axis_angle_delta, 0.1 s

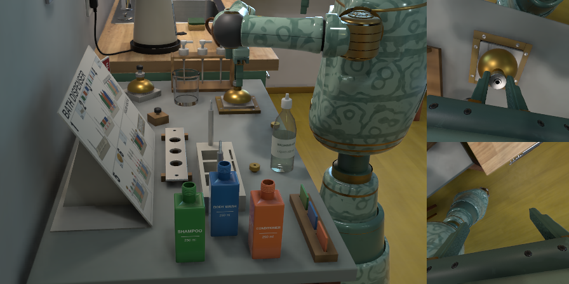R 214 -410 262, 1 0 -100, 0 -100 0, 110. L 385 -46 90, 0 0 -100, -31 95 0, 29. Base. Camera 106 1564 651, 20 -88 -43, -97 -22 1

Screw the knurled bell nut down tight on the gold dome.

right position: 0.1 0.0 0.0
left position: 0.1 0.0 0.0; rotation: 0.00 0.00 -1.00 28.3; gripper: 0.0
base: 0.0 0.0 0.0
